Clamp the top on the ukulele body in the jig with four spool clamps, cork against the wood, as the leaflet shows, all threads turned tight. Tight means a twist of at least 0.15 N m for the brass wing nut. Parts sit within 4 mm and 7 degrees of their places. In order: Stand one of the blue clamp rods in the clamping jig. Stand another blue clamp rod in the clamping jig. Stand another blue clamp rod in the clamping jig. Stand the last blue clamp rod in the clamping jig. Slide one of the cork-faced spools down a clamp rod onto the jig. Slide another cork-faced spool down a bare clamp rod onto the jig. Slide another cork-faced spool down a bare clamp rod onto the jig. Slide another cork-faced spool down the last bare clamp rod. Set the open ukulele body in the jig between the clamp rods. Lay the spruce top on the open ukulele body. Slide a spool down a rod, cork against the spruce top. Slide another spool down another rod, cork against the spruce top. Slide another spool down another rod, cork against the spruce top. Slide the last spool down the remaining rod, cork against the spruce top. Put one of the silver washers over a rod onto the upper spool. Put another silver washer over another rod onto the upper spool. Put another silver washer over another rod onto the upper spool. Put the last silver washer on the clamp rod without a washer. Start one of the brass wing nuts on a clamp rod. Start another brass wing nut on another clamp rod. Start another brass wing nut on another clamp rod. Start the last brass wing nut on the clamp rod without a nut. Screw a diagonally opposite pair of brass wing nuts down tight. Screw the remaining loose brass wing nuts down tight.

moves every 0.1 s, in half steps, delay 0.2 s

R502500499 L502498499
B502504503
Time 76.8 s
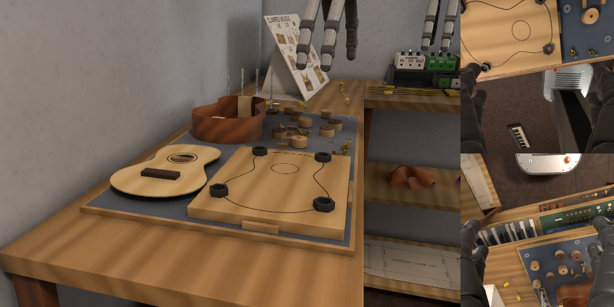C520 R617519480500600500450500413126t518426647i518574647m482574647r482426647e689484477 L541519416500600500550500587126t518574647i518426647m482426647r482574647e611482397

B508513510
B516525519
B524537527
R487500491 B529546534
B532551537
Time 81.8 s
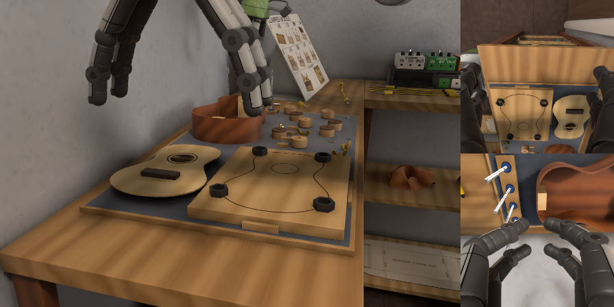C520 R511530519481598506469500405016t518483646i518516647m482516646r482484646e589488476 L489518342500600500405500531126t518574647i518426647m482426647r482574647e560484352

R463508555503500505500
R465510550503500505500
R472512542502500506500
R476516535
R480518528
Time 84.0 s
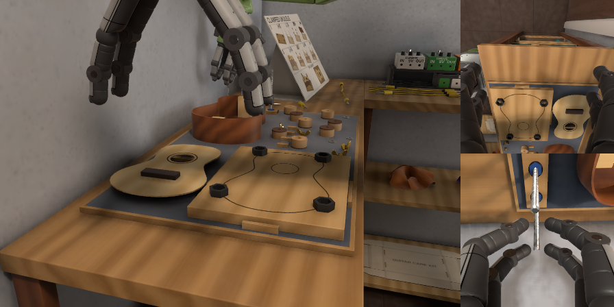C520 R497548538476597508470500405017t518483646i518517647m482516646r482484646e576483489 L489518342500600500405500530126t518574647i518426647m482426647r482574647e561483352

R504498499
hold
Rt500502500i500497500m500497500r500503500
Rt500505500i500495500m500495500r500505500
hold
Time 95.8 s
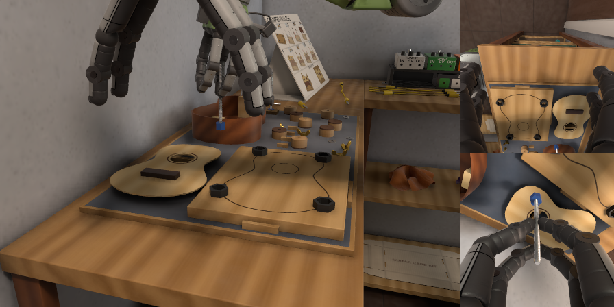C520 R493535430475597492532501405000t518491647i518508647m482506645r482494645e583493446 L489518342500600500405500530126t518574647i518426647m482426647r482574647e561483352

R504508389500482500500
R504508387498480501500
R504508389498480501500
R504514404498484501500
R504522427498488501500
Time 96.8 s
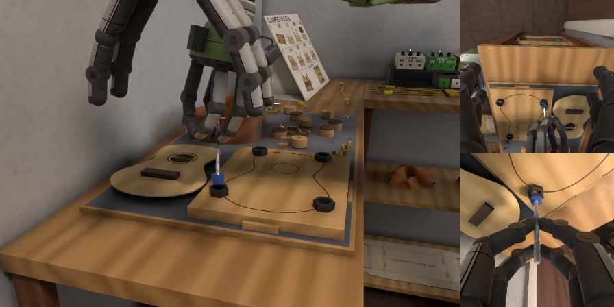C520 R493541386479597486554500416000t518492647i518508647m482506645r482494645e576487427 L489518342500600500405500530126t518574647i518426647m482426647r482574647e561483353

hold
hold
R503498503
R503498505
hold
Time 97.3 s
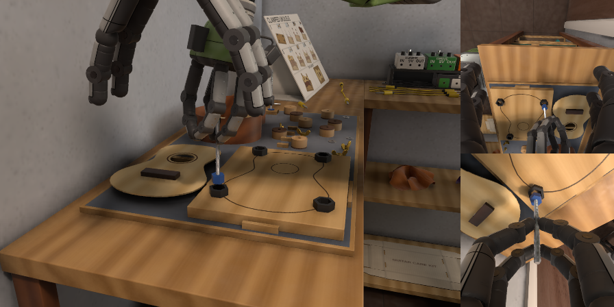C520 R493541386479597486554500416000t518492647i518508647m482506645r482494645e577487427 L489518342500600500405500530126t518574647i518426647m482426647r482574647e561483352

hold
hold
R502504499500508500500
R502512499500516500500
R502514499500514500500
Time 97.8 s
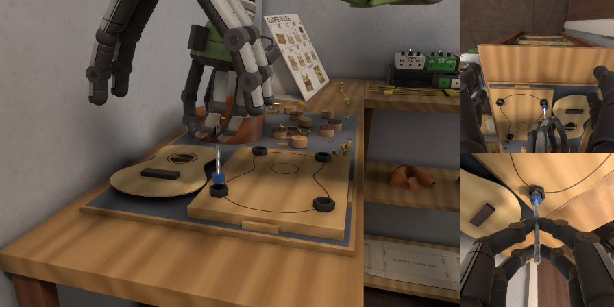C520 R493541386478597486554500416000t518492647i518508647m482506645r482494645e577488428 L489518342500600500405500530126t518574647i518426647m482426647r482574647e561483352

R502510501
R502506501
hold
hold
hold
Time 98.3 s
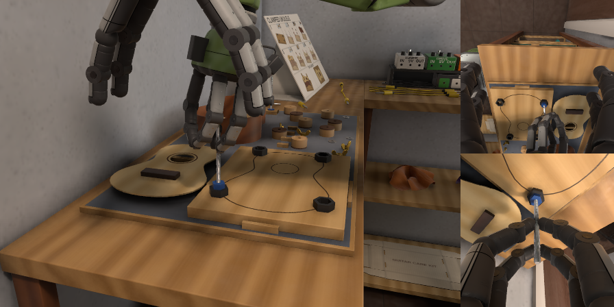C520 R493545386478597488547500412000t518492647i518508647m482506645r482494645e577488427 L489518342500600500405500530126t518574647i518426647m482426647r482574647e561483352

R502504501
R502510501
R503508503
R502502501
hold
hold
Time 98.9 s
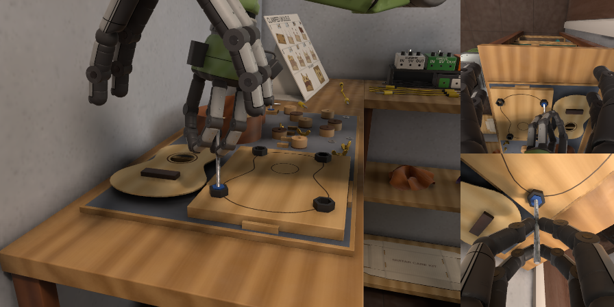C520 R493546386478597488547500412000t518491647i518508647m482506645r482494645e577489427 L489518342500600500405500530126t518574647i518426647m482426647r482574647e561483352

Rt500508497i500489496m500492497r500508497
R502498501500502500500t500503499i500496499m500497499r500503499
Rt500499500i500501500m500501500r500499500
R502500501501498502500t500499500m500501500r500499500
R502498501t500498500i500502500m500502500r500498500
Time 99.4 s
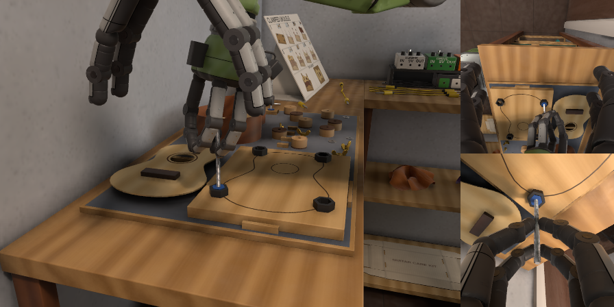C520 R493546386478597488547500412001t518491647i518509648m482506646r482494646e577489427 L489518342500600500405500530126t518574647i518426647m482426647r482574647e561483352

R502490501t500498500i500502500m500502500r500498500
R502466501t500494500i500507500m500506500r500494500
R503438503i500507499m500507500r500493500
R503410505500502500500i500505499r500493500
R506402517499504498500m500504501r500496501
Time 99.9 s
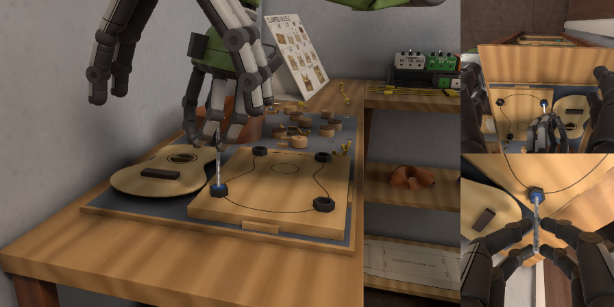C520 R493542386477597488548500412011t518486647i518513647m482511646r482489646e577488427 L489518342500600500405500530126t518574647i518426647m482426647r482574647e561483352

R507432552499510498500
R509472591500516500500
R511496613500518500500m500501500r500499500
R512502617500518500500
R514504616501518498500
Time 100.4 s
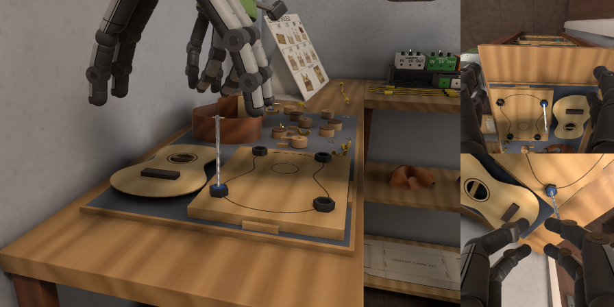C520 R494526399476596489540500408017t518484647i518516646m482516647r482484647e578486431 L489518342500600500405500530126t518574647i518426647m482426647r482574647e561483352

R513504614501518498500
R511504615502518499500
R511504615502516499500
R513502614502516499500
R513502614500518500500
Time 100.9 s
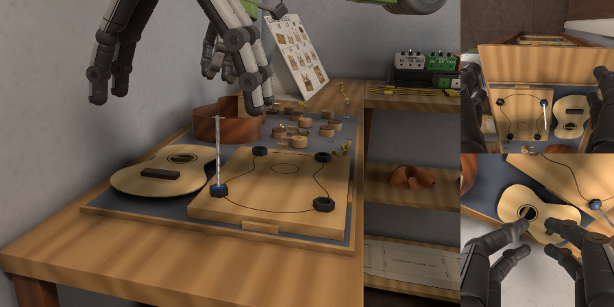C520 R497527429475597493525500403017t518484647i518516646m482516646r482483647e584492444 L489518342500600500405500530126t518574647i518426647m482426647r482574647e561483352

R513504614500518500500
R511502613502518499500
R511502613502518499500
R511502613502518499500
R513502612500518500500
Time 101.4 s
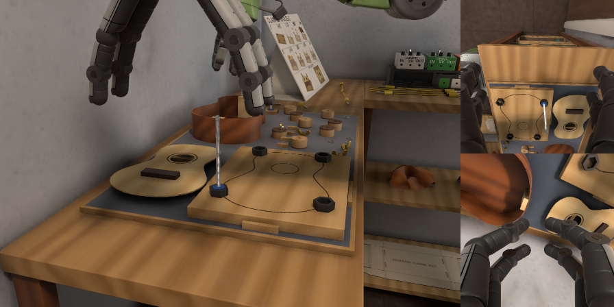C520 R500528459474597497510500400017t518484647i518516646m482516646r482483647e588494454 L489518342500600500405500530126t518574647i518426647m482426647r482574647e561483352

R513500612500518500500
R513502614502518499500
R513502614502518499500
R511502613502518499500
R510502611501518502500
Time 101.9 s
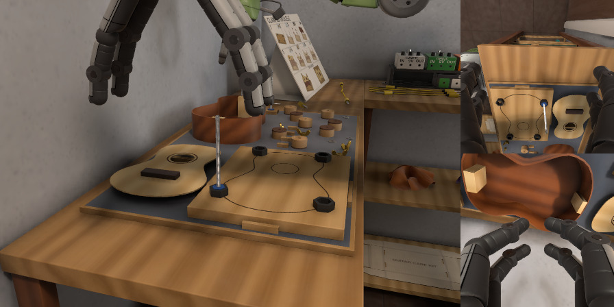C520 R502529489474597501494500400017t518484647i518516646m482516646r482483647e588494465 L489518342500600500405500530126t518574647i518426647m482426647r482574647e561483352

R513502612502518501500
R513502612502518499500
R512502611502518499500
R511506607500516500500
R509520584501512502500
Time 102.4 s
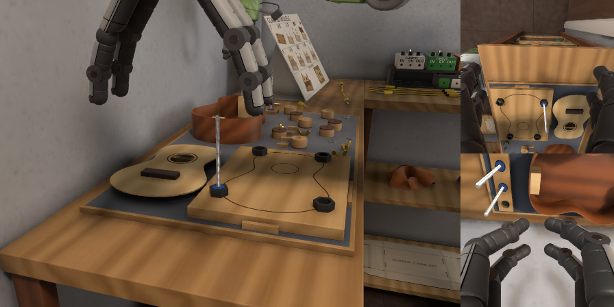C520 R505530519475597505478500403017t518484647i518516646m482516646r482483647e585490477 L489518342500600500405500530126t518574647i518426647m482426647r482574647e561483352

R507532558502508501500
R505526528
hold
R501498498
hold
